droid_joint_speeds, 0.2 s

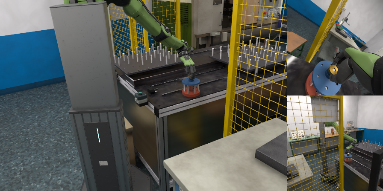R joints 27 33 31 -99 137, 308 -550 129, -14 -4 -99, -95 -29 15, 29, tips 15 25 124, 25 69 126, 6 68 125, -10 43 56. Torso joints 943. Base. Camera -1259 -328 747, 90 6 -43, 3 -100 -7

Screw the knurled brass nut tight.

[-0.05, 0.00, 0.07, -0.01, -0.07, 0.85, -0.007, -0.052, 0.015, 0.003, 0.040, 0.010, 0.001, 0.025, 0.010, 0.000, 0.000, 0.000, 0.000, 0.000, 0.000, 0.00]
